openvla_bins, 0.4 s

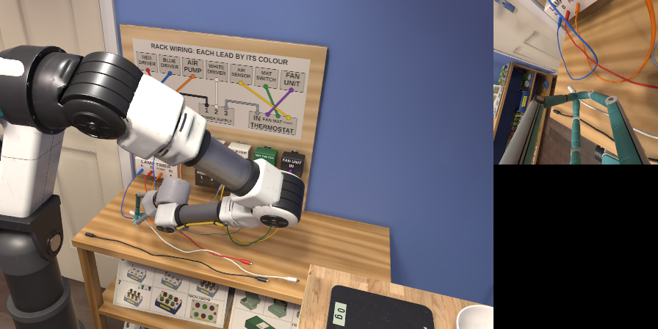R -353 162 1299, -55 29 78, 43 90 -3, 0, tips 0 -1 199, 5 4 201, -5 4 201. Base. Camera 1629, 4 -87 -50

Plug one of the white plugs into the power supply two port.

176 102 107 138 190 168 89 128 128 128 128 128 128 129 128 128 128 128 128
